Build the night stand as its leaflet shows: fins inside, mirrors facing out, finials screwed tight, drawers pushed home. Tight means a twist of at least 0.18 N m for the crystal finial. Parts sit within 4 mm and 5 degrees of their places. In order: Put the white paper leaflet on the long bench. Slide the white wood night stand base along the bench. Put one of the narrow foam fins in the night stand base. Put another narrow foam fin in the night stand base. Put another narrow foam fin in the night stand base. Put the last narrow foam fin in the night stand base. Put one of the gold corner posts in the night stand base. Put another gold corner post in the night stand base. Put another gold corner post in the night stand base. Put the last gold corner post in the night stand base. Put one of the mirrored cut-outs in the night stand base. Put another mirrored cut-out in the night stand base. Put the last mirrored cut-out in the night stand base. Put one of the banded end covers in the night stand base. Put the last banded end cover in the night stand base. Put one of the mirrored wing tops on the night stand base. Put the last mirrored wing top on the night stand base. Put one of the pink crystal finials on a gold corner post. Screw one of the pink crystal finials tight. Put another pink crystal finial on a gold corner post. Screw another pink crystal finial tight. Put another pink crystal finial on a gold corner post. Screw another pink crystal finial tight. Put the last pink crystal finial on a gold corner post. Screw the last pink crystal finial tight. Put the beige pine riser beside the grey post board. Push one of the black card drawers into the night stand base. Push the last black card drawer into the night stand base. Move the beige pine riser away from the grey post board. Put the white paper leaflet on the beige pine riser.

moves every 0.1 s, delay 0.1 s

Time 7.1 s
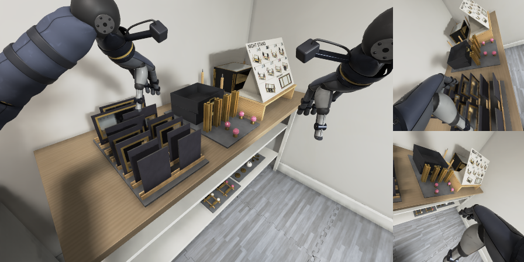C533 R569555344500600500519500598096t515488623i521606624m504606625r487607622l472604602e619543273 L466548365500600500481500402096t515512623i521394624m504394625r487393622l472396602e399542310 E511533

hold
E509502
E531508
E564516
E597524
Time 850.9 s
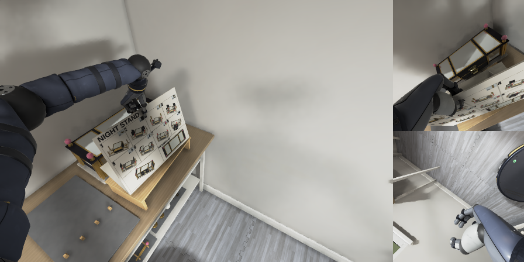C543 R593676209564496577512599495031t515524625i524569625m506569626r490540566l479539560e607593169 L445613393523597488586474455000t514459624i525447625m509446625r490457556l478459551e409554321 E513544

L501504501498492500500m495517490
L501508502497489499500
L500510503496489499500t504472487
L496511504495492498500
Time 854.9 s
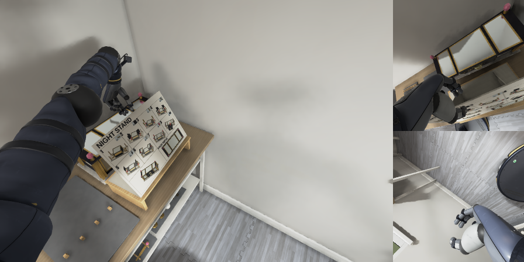C543 R593676209564496577512599495031t515524625i524569625m506569626r490540566l479539560e606594169 L426616404547585476583448477030t515476624i524431625m507431625r490460566l479461560e435558330 E513544

L501500500
Le504500501
Le505500501
Le505500501
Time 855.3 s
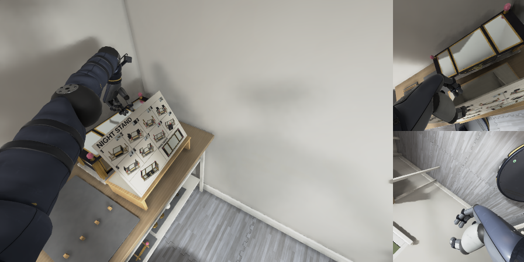C543 R593676209564496577512599495031t515524625i524569625m506569626r490540566l479539560e606593169 L426616404547585476583448477030t515476624i524431625m507431625r490460566l479461560e435558329 E513544

Le505500501
L500497500e486499498
L501491497
L501486494
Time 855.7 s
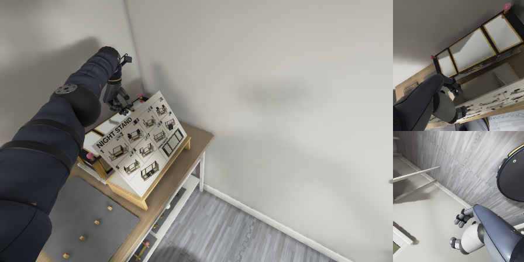C543 R593676209564496577512599495031t515524625i524569625m506569626r490540566l479539560e606593169 L426615404546585476583449478030t515476624i524431625m507431625r490460566l479461560e428557328 E513544

L500482489
L501479484
L503478476
L505478467
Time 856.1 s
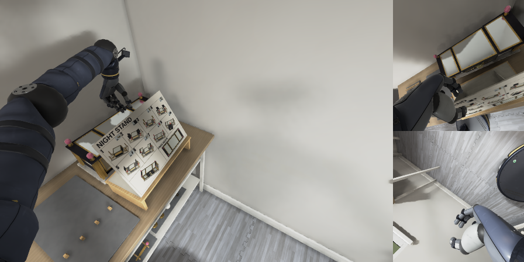C543 R593676209564496577512599495031t515524625i524569625m506569626r490540566l479539560e607593169 L427607399546585476583449478030t515476624i524431625m507431625r490460566l479461560e412554323 E513544

L505483458
L506487453e457497471
L507492449e462497471
L507495447
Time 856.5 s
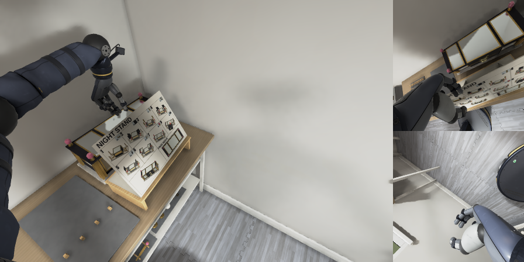C543 R593676209564496577512599495031t515524625i524569625m506569626r490540566l479539560e606594169 L429601381546586477583449477030t515476624i524431625m507431625r490460566l479461560e393553310 E513544

L507497448
L507497452
L505498463
L504498474
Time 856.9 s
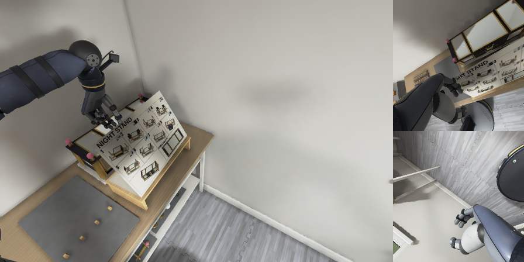C543 R593676209564496577512599495031t515524625i524569625m506569626r490540566l479539560e606593169 L432599359546586477583449477030t515476624i524431625m507431625r490460566l479461560e382554299 E513544

L503500487
hold
hold
L500500501
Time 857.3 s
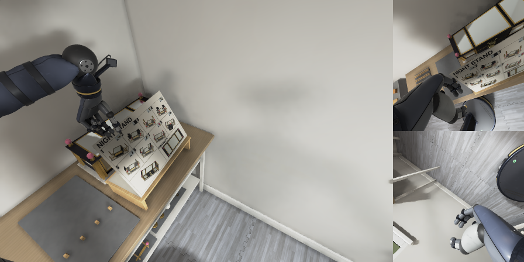C543 R593676209564496577512599495031t515524625i524569625m506569626r490540566l479539560e606593169 L432599354547585476583449477030t515476624i524431625m507431625r490460566l479461560e380554298 E513544

hold
hold
hold
hold
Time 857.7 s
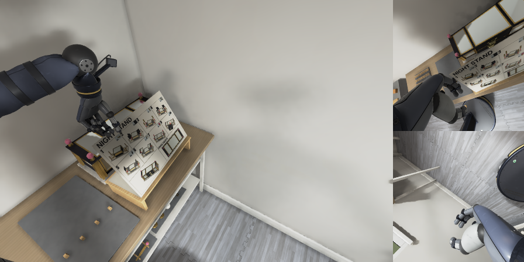C543 R593676209564496577512599495031t515524625i524569625m506569626r490540566l479539560e606593169 L432599355547585476583448478030t515476624i524431625m507431625r490460566l479461560e381554298 E513544

hold
hold
hold
hold
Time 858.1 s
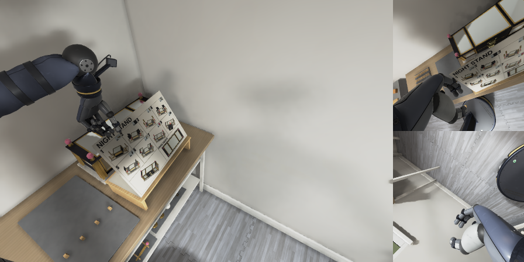C543 R593676209564496577512599495031t515524625i524569625m506569626r490540566l479539560e606593169 L432599354547585476583448478030t515476624i524431625m507431625r490460566l479461560e381554298 E513544

hold
hold
hold
hold
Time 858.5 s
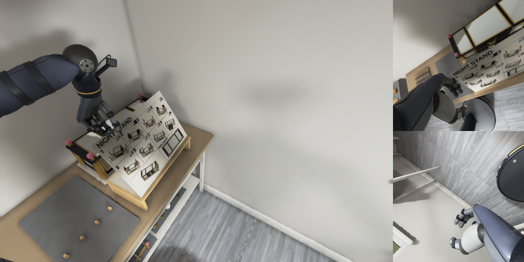C543 R593676209564496577512599495031t515524625i524569625m506569626r490540566l479539560e606593169 L432599355547585476583448478030t515476624i524431625m507431625r490460566l479461560e381554298 E513544

done
